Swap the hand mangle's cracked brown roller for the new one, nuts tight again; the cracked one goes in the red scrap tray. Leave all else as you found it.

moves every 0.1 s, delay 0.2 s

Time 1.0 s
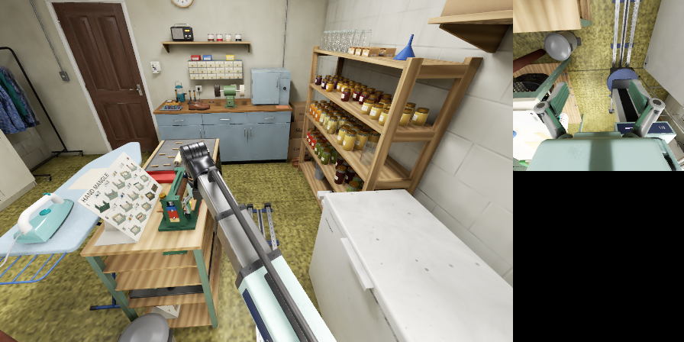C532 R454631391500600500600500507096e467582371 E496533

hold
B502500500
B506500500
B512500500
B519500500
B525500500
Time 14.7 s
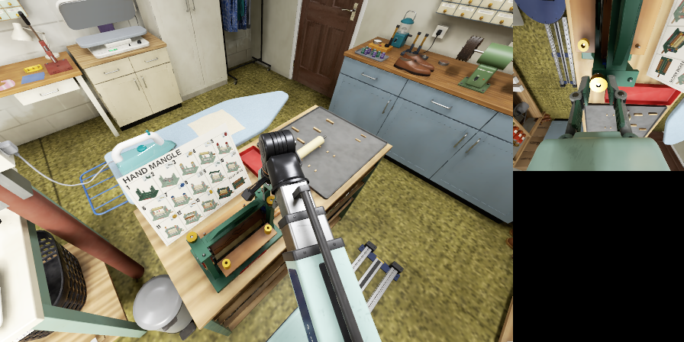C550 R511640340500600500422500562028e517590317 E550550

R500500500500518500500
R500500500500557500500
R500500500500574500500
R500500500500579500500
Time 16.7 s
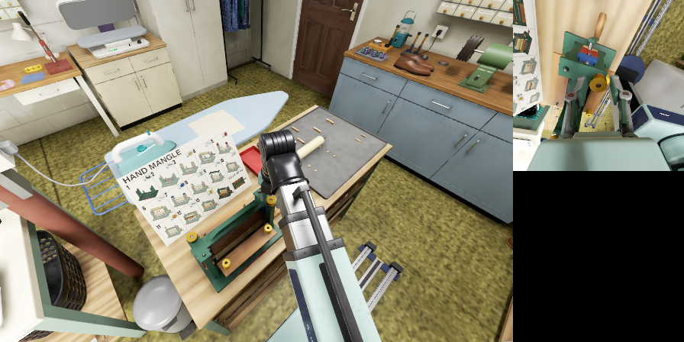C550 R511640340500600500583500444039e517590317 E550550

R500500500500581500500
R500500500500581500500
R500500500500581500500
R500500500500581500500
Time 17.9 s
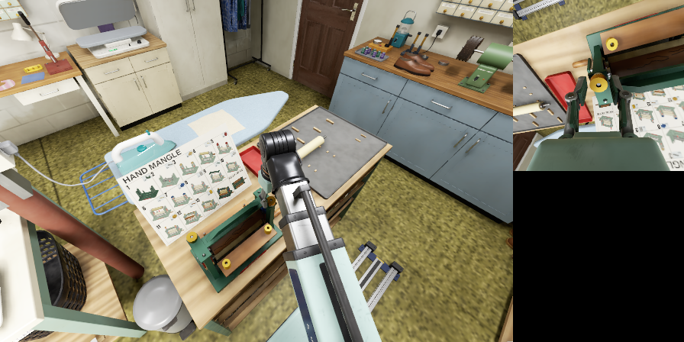C550 R511640340500600500412499453039e518590317 E550550

R500500500500450500500
R500500500500430500500
R500500500500422500500
R500500500500420500500
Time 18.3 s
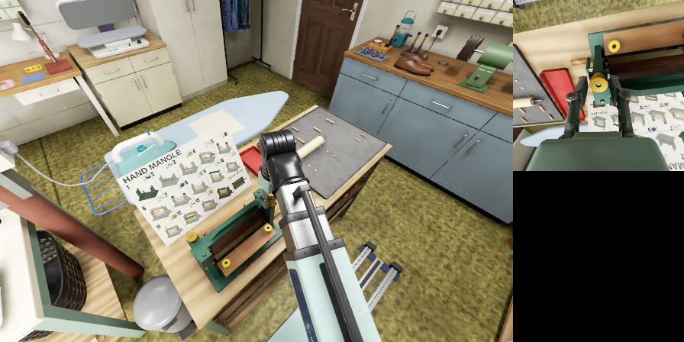C550 R511640340500600500423500436030e518590317 E550550

R500500500500419500500
R500500500500419500490
R500500500500419500500
R500500500500419500500
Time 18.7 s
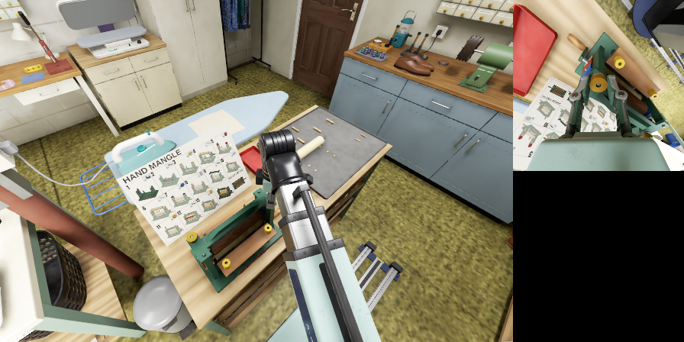C550 R511640340500600500499500400029e517590317 E550550

R500500500500419500500
R500500500500420500500
R500500500500420500500
R500500500500419500500
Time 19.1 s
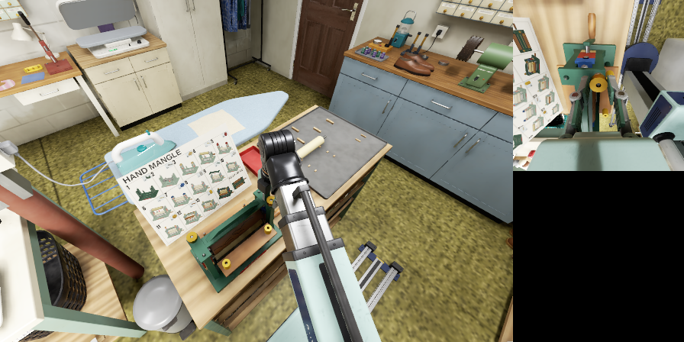C550 R511640340500600500578500437029e517590317 E550550

R500500500500419500500
R500500501499419500500
R500500501499419500500
R500500501499419500500
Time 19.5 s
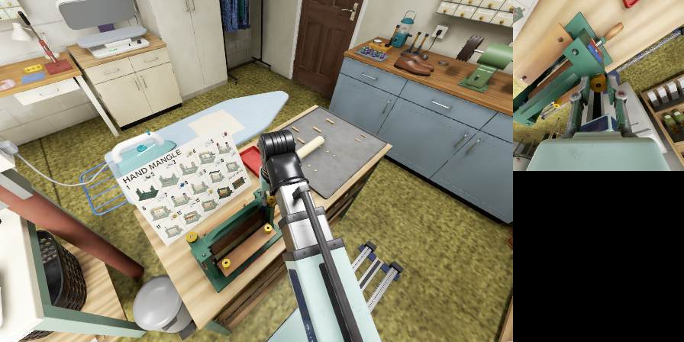C550 R511640340500600500599500511029e517590316 E550550

R500500500500419500500
R500500500500419501500
R500500500500419500500
R500500500499419500500
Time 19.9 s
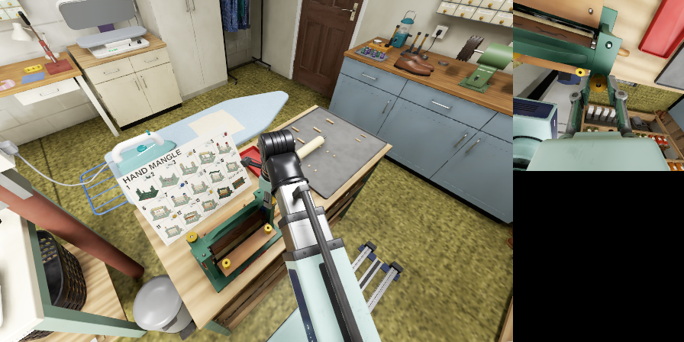C550 R511640340500600500543500590029e517590317 E550550

R500500500499419500500
R500500500499419500500
R500500500499419500500
R500500500499419500500
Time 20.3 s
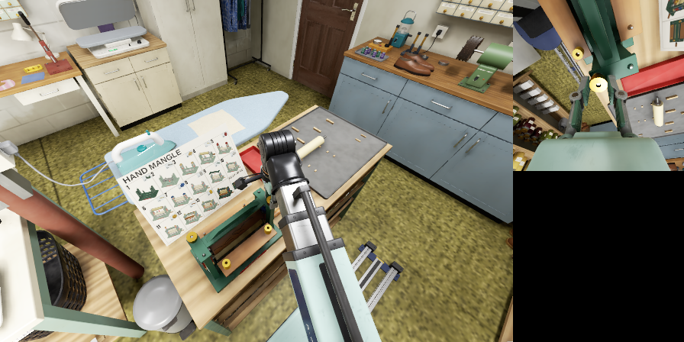C550 R511640340500600501456500590029e517590316 E550550

R500500500500428500510
R500500500500469500500
R500500500500518500500
R500500500500556500500
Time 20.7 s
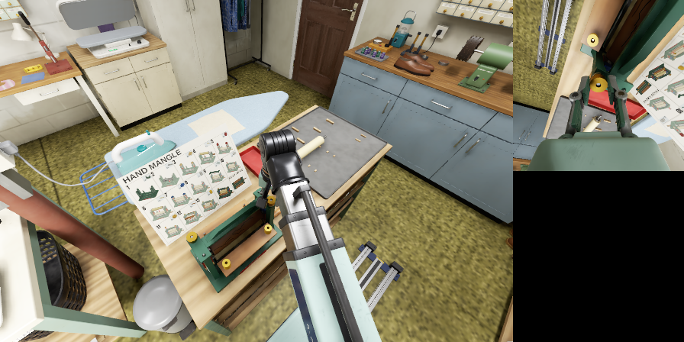C550 R511639340500600500403500523029e518590317 E550550

R500500500500574500500
R500500500500579500500
R500500500500580500500
R500500500500581500500
